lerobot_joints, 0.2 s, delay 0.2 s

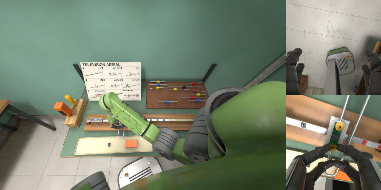R joints -31 -27 76 56 130 138 -104, 388 -2 77, -6 1 -100, -12 -99 0, 10, tips 18 -13 146, 18 13 146, -18 6 143, -18 -6 144. L joints 100 -29 73 74 73 -162 136, 19 541 134, 0 0 -100, 96 -28 0, 126, tips 18 74 147, 18 -74 147, -18 -74 147, -18 74 147. Torso joints 793. Base. Head -25 55. Camera 96 -29 769, 52 -24 -82, -42 -91 0
{"right_j1.pos": -30.7, "right_j2.pos": -27.3, "right_j3.pos": 75.7, "right_j4.pos": 56.4, "right_j5.pos": 130.2, "right_j6.pos": 137.5, "right_j7.pos": -103.9, "right_grip.pos": 8, "right_thumb_x.pos": 18.2, "right_thumb_y.pos": -13.0, "right_thumb_z.pos": 146.2, "right_index_x.pos": 18.4, "right_index_y.pos": 13.3, "right_index_z.pos": 146.2, "right_middle_x.pos": -18.4, "right_middle_y.pos": 5.9, "right_middle_z.pos": 143.3, "right_ring_x.pos": -18.4, "right_ring_y.pos": -5.8, "right_ring_z.pos": 143.5, "left_j1.pos": 100.2, "left_j2.pos": -29.1, "left_j3.pos": 72.9, "left_j4.pos": 74.0, "left_j5.pos": 72.6, "left_j6.pos": -162.2, "left_j7.pos": 136.1, "left_grip.pos": 100, "left_thumb_x.pos": 18.4, "left_thumb_y.pos": 74.0, "left_thumb_z.pos": 146.6, "left_index_x.pos": 18.4, "left_index_y.pos": -74.1, "left_index_z.pos": 146.5, "left_middle_x.pos": -18.4, "left_middle_y.pos": -74.1, "left_middle_z.pos": 146.5, "left_ring_x.pos": -18.4, "left_ring_y.pos": 74.1, "left_ring_z.pos": 146.5, "t1.pos": 792.7, "forward.pos": 0.0, "left.pos": 0.0, "turn_left.pos": 0.0, "pan.pos": -25.0, "tilt.pos": 55.1}

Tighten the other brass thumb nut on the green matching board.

{"right_j1.pos": -31.0, "right_j2.pos": -25.3, "right_j3.pos": 71.9, "right_j4.pos": 59.7, "right_j5.pos": 129.7, "right_j6.pos": 139.0, "right_j7.pos": -87.1, "right_grip.pos": 0, "right_thumb_x.pos": 18.1, "right_thumb_y.pos": 2.0, "right_thumb_z.pos": 139.2, "right_index_x.pos": 18.4, "right_index_y.pos": -8.8, "right_index_z.pos": 136.2, "right_middle_x.pos": -18.4, "right_middle_y.pos": -8.1, "right_middle_z.pos": 136.3, "right_ring_x.pos": -18.4, "right_ring_y.pos": 8.2, "right_ring_z.pos": 136.5, "left_j1.pos": 100.2, "left_j2.pos": -29.1, "left_j3.pos": 72.9, "left_j4.pos": 74.1, "left_j5.pos": 72.6, "left_j6.pos": -162.1, "left_j7.pos": 136.1, "left_grip.pos": 100, "left_thumb_x.pos": 18.4, "left_thumb_y.pos": 74.0, "left_thumb_z.pos": 146.6, "left_index_x.pos": 18.4, "left_index_y.pos": -74.1, "left_index_z.pos": 146.5, "left_middle_x.pos": -18.4, "left_middle_y.pos": -74.1, "left_middle_z.pos": 146.5, "left_ring_x.pos": -18.4, "left_ring_y.pos": 74.1, "left_ring_z.pos": 146.5, "t1.pos": 792.8, "forward.pos": 0.1, "left.pos": 0.0, "turn_left.pos": 0.0, "pan.pos": -25.0, "tilt.pos": 55.1}
